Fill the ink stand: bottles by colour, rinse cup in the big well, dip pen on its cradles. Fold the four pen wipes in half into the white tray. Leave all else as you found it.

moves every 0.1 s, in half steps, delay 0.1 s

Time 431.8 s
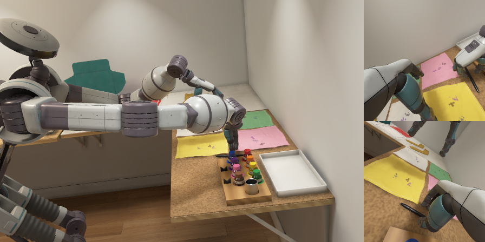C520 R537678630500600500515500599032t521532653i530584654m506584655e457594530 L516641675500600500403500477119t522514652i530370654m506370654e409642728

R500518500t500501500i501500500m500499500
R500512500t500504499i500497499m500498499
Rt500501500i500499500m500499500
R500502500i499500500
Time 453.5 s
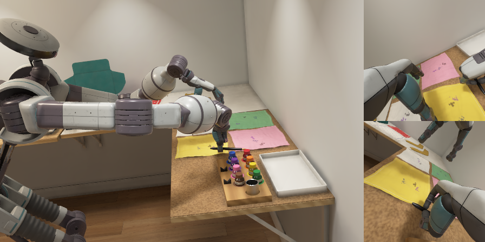C520 R525678631500600501521499598000t524544632i528570635m509556579e454589521 L516641675500600500403500477119t522514652i530370654m506370654e409642728

R440480493504528495500
R440486488505530494500
R444488488505528494500e478442470
R455492484506528496500e476464465
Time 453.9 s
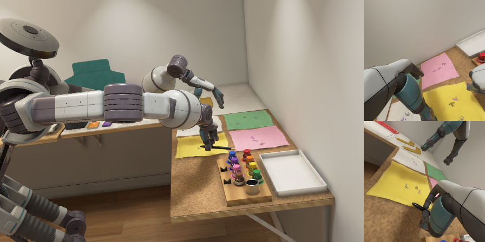C520 R514674629505600502538496593000t524544632i528570635m509556579e450575513 L516641675500600500403500477119t522514652i530370654m506370654e409642728

R467496476506530496500e474492455
R475498467507530494500e471520447 Le500502500
R481496465506532492500e469542438
R484496462506534492500
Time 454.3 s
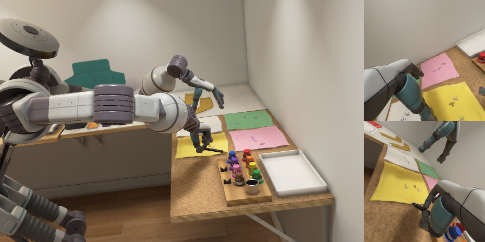C520 R506673624510599506558489581000t524544632i528570635m509556579e444573505 L516641675500600500403500477119t522514652i530370654m506370654e409643728

R484500462506534492500
R486498463506534492500e473532462
R483500464506532492500e475514467
R489498462505532489500e480506476
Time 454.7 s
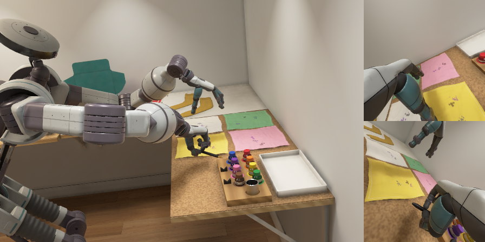C520 R503672616518598507575482564000t524544632i528570635m509556579e438582494 L516641675500600500403500477119t522514652i530370654m506370654e409643728

R493500457504534491500e483504479
R501500454504534491500e486504483
R512498448502534490500e490494489
R517502442500532489500e493490492
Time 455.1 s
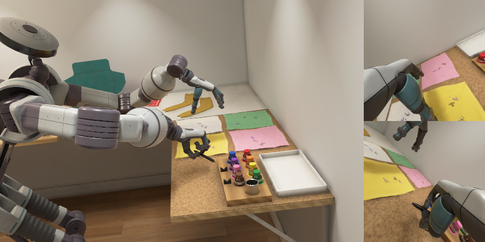C520 R502671607526596505586474544000t524544632i528570635m509556579e434583489 L516641675500600500403500477119t522514652i530370654m506370654e409642728

R522498442501532487500
R523500440500534489500
R526496442500534489500e497496497
R527500444500532489500e507486510
